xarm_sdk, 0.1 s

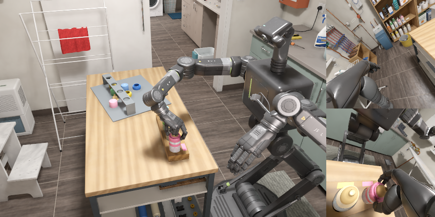R 474 -17 121, 0 0 -100, -80 60 0, 56, tips 11 10 124, 25 81 125, 6 82 124, -10 43 56, -22 41 51. L 350 396 317, 0 0 -100, -97 -25 0, 96, tips 15 12 123, 21 -106 124, 4 -106 125, -13 -107 122, -28 -104 102. Base. Camera 738 960 950, -17 -81 -55, -98 22 -2
right.set_servo_cartesian([474.3, -17.1, 121.0, 179.9, 0.1, -126.8])
right.set_gripper_position(500)
right.move_thumb(11.5, 10.2, 123.5)
right.move_index(25.1, 81.2, 125.0)
right.move_middle(5.6, 82.0, 124.4)
right.move_ring(-9.9, 43.4, 55.7)
right.move_little(-21.7, 41.5, 50.7)
left.set_servo_cartesian([350.0, 396.3, 317.0, -179.9, -0.1, -75.8])
left.set_gripper_position(850)
left.move_thumb(15.1, 12.0, 123.1)
left.move_index(21.1, -105.7, 124.2)
left.move_middle(4.0, -106.2, 125.3)
left.move_ring(-12.5, -106.9, 121.5)
left.move_little(-28.1, -104.4, 102.2)
base.move(0.0, 0.0, 0.0)

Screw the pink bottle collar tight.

right.set_servo_cartesian([473.7, -15.7, 120.5, 180.0, 0.0, -96.7])
right.set_gripper_position(678)
right.move_thumb(14.0, 0.4, 123.6)
right.move_index(24.0, 91.5, 125.0)
right.move_middle(5.6, 93.5, 124.6)
right.move_ring(-9.9, 40.3, 60.4)
right.move_little(-21.7, 39.9, 55.3)
left.set_servo_cartesian([350.3, 397.1, 316.1, -179.9, -0.1, -75.8])
base.move(-0.1, 0.0, 0.0)
